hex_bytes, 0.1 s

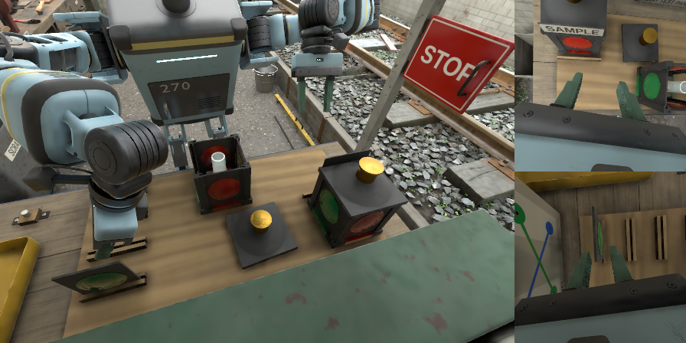R -251 383 181, -46 87 -18, -43 -4 90, 30. L 155 317 517, 6 87 -50, -99 0 -12, 55. Base. Camera 578, 3 73 68, 100 -3 0

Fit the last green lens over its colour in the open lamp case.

8297D48737C9804872B9E80080080080080080080D800800800
